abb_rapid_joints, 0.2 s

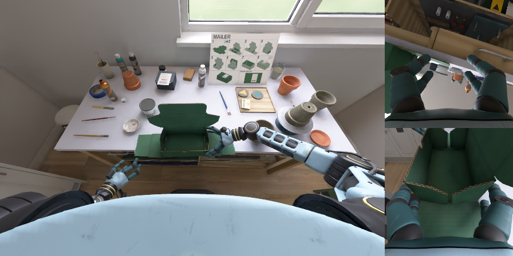R joints 33 49 -70 89 125 -44 -6, 396 -73 784, -2 87 -50, 100 3 0, 112, tips 19 -73 127, 19 76 125, -19 72 128, -19 -71 128. L joints -63 9 15 124 -98 17 40, 278 303 769, 82 -14 -56, -4 96 -29, 65, tips 19 40 131, 19 -41 131, -19 -40 131, -19 41 131. Torso joints 710. Base. Head 1 59. Camera 118 1 1394, 51 1 -86, 1 -100 0
T_ROB_R: MoveAbsJ [32.5,49.3,-69.7,89.5,124.8,-44.2,-6.0], vmax, fine, tool0;
T_ROB_R: g_MoveTo 111.7;
T_ROB_R: Set_thumb [18.8,-73.4,127.0];
T_ROB_R: Set_index [18.6,76.2,125.5];
T_ROB_R: Set_middle [-18.6,72.2,127.6];
T_ROB_R: Set_ring [-18.6,-71.0,128.4];
T_ROB_L: MoveAbsJ [-63.3,9.2,15.2,123.8,-98.3,16.7,39.6], vmax, fine, tool0;
T_ROB_L: g_MoveTo 64.9;
T_ROB_L: Set_thumb [18.5,40.5,130.9];
T_ROB_L: Set_index [18.6,-40.7,131.0];
T_ROB_L: Set_middle [-18.6,-40.0,131.0];
T_ROB_L: Set_ring [-18.6,40.7,131.3];
Set_torso [710.3];
Set_base [0.0,0.0,0.0];
Set_head [0.7,59.5];

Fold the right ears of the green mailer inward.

T_ROB_R: MoveAbsJ [32.8,48.9,-70.1,89.3,124.2,-43.9,-5.5], vmax, fine, tool0;
T_ROB_R: Set_thumb [18.8,-73.4,127.5];
T_ROB_R: Set_index [18.6,75.7,126.0];
T_ROB_R: Set_middle [-18.6,71.8,127.5];
T_ROB_R: Set_ring [-18.6,-70.9,128.5];
T_ROB_L: MoveAbsJ [-62.6,8.6,14.3,122.7,-98.2,14.8,36.6], vmax, fine, tool0;
T_ROB_L: Set_thumb [18.5,40.9,130.9];
T_ROB_L: Set_index [18.6,-41.0,131.4];
T_ROB_L: Set_middle [-18.6,-40.2,131.0];
T_ROB_L: Set_ring [-18.6,40.8,131.3];
Set_base [-0.1,0.1,0.0];
